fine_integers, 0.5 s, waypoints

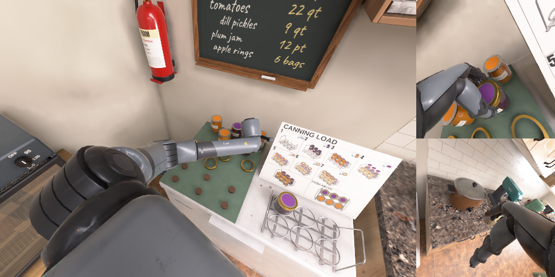R 429 -500 443, 2 -1 -100, 82 -57 2, 96, tips 17 -13 122, 29 106 123, 6 107 125, -18 107 121. L 661 235 105, -1 1 -100, -93 -37 0, 65, tips 16 -7 124, 27 -88 125, 6 -89 124, -13 -40 64. Base. Camera 110 50 740, 51 43 -75, 65 -76 0
42938,-49956,44278,27692,14397,154,9600,1685,-1270,12193,2906,10596,12349,560,10700,12461,-1797,10679,12108,66065,23547,10483,-25967,17588,201,6454,1633,-721,12361,2731,-8785,12468,560,-8864,12419,-1318,-4036,6371,0,0,0

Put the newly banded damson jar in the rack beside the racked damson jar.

42915,-49964,44273,27692,14396,157,9600,1682,-1267,12195,2905,10593,12350,560,10697,12462,-1797,10676,12109,66083,23547,12309,-25964,17582,197,4954,1941,-4097,11861,2632,-7005,12375,560,-6977,12118,-1324,-4140,5784,0,0,0
